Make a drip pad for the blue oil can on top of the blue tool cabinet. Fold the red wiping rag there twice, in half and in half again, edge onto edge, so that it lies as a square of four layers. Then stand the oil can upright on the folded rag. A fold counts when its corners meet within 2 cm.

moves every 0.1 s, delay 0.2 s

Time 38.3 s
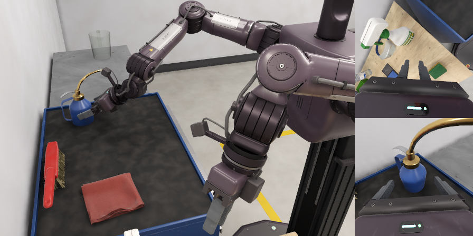C533 R412648495416550522525500597110e509577536 L513616341471594482557532576025e607553340

R486508505e496515496
R493504504e498507496
R499500501
hold
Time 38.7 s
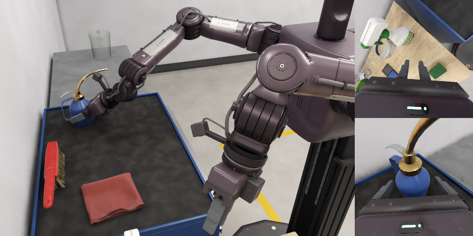C533 R405652496416550522525499597110e508582535 L514616341471594482557532576025e607553340

R502499501500500500460
R501499501500500500460
R501499501500500500460
hold
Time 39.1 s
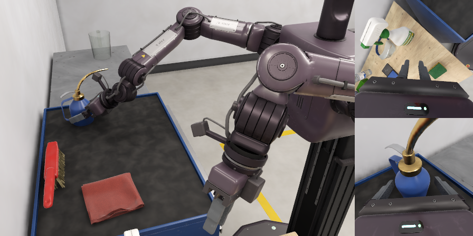C533 R405652496416550522525499597110e508581535 L514616341471594482557532576025e607553340

R501499500500500501460
R501499500500500501460
R502499501500500500490
R502499501500500500490
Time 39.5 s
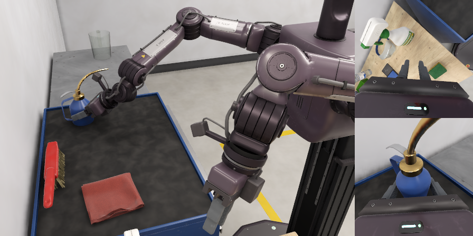C533 R405652496416550522525499597076e508581535 L514616341471594482557532576025e607552340

R501499501500500500490
hold
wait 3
R504494495
R507488488
